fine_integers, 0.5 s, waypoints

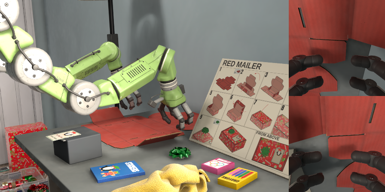R 671 -139 802, 30 14 -94, -3 99 13, 40, tips 19 -28 130, 18 28 130, -18 28 130, -18 -28 130. L 677 202 802, 29 -14 -95, 6 99 -13, 38, tips 18 27 131, 18 -27 130, -18 -28 130, -18 28 130. Base. Camera -95 -1250 1169, 49 85 -19, 86 -50 -5
67147,-13927,80185,-97,28297,1968,4006,1874,-2813,13035,1842,2793,13033,-1842,2791,13032,-1842,-2796,13032,67659,20180,80187,564,28324,-1930,3843,1849,2705,13113,1842,-2738,13035,-1842,-2797,13037,-1842,2771,13036,0,0,0

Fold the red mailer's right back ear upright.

67085,-13640,79814,-92,28218,1977,3996,1874,-2792,13121,1842,2812,13040,-1842,2811,13040,-1842,-2816,13041,67608,19942,79779,551,28256,-1932,3883,1848,2638,13126,1842,-2764,13045,-1842,-2821,13046,-1842,2745,13027,-42,-31,0
